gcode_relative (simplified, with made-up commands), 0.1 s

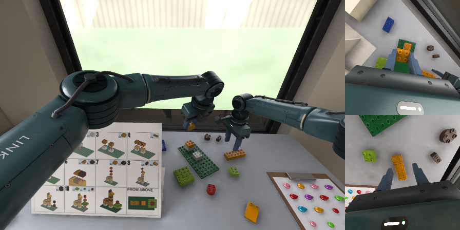R 607 -243 813, 1 -1 -100, 95 30 1, 52. L 589 -47 927, 35 20 -92, 51 -86 1, 31. Base. Camera 119 4 1254, 85 4 -52, 4 -100 0

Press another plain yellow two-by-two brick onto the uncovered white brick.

T2 G91 G1 X0.0 Y0.0 Z0.0 A0.0 B0.0 C0.0 S0.0
M100 (base) -3.0 -9.0 0.0
